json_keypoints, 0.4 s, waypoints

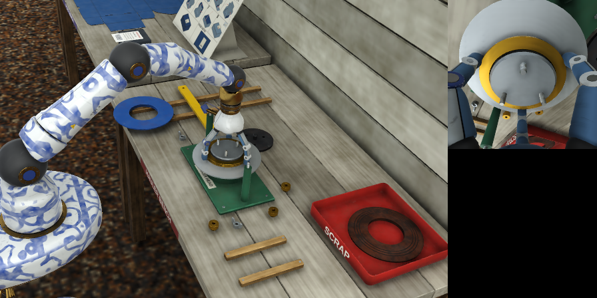R 631 106 93, 0 0 -100, 100 2 0, 128, tips 0 -72 147, 63 36 147, -62 35 147. Base. Camera 81 -1032 1063, 34 72 -61, 92 -39 6
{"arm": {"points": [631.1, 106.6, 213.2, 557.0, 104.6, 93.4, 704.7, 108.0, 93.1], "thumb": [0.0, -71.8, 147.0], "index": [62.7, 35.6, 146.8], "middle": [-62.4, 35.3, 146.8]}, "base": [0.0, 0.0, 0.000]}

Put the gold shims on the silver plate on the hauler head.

{"arm": {"points": [628.4, 108.4, 257.8, 550.6, 106.9, 138.2, 704.9, 109.7, 137.4], "thumb": [0.0, -76.2, 147.0], "index": [66.1, 36.9, 146.7], "middle": [-65.6, 36.9, 146.6]}, "base": [-0.3, -0.6, 0.000]}
